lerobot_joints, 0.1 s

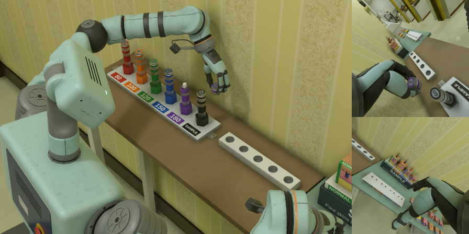R joints 129 134 -83 118 139 -107 47, 317 -472 329, 0 0 -100, 100 0 0, 81, tips 13 -10 103, 18 89 104, 3 90 105. L joints 88 59 -66 76 143 -81 -27, 576 161 158, 1 -1 -100, -14 99 -1, 20, tips 13 -22 105, 20 -55 106, 6 -55 105. Torso joints 224. Base. Camera -212 -875 1237, 39 63 -67, 82 -57 -5
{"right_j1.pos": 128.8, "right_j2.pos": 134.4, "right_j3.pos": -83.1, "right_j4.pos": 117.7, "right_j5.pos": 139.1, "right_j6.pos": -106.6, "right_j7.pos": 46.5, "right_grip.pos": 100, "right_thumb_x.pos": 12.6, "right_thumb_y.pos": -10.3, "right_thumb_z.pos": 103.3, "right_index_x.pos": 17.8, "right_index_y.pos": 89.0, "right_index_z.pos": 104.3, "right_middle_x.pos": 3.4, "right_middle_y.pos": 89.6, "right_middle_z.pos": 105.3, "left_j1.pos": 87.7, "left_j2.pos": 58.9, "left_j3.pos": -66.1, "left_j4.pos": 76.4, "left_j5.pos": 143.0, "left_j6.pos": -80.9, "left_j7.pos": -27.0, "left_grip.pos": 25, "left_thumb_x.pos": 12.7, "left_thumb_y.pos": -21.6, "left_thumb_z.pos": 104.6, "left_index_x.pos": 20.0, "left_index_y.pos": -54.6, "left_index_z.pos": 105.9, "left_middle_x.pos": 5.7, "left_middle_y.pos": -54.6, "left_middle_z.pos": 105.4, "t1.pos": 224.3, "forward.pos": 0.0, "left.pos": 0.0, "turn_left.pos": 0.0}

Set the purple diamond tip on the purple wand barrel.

{"right_j1.pos": 128.8, "right_j2.pos": 134.4, "right_j3.pos": -83.1, "right_j4.pos": 117.7, "right_j5.pos": 139.1, "right_j6.pos": -106.6, "right_j7.pos": 46.6, "right_grip.pos": 100, "right_thumb_x.pos": 12.6, "right_thumb_y.pos": -10.3, "right_thumb_z.pos": 103.3, "right_index_x.pos": 17.8, "right_index_y.pos": 89.0, "right_index_z.pos": 104.3, "right_middle_x.pos": 3.4, "right_middle_y.pos": 89.6, "right_middle_z.pos": 105.3, "left_j1.pos": 86.0, "left_j2.pos": 64.5, "left_j3.pos": -63.4, "left_j4.pos": 76.5, "left_j5.pos": 151.1, "left_j6.pos": -90.5, "left_j7.pos": -31.9, "left_grip.pos": 7, "left_thumb_x.pos": 13.7, "left_thumb_y.pos": -31.4, "left_thumb_z.pos": 102.6, "left_index_x.pos": 19.1, "left_index_y.pos": -49.1, "left_index_z.pos": 104.6, "left_middle_x.pos": 5.6, "left_middle_y.pos": -50.2, "left_middle_z.pos": 104.0, "t1.pos": 224.2, "forward.pos": 0.1, "left.pos": -0.1, "turn_left.pos": 0.0}
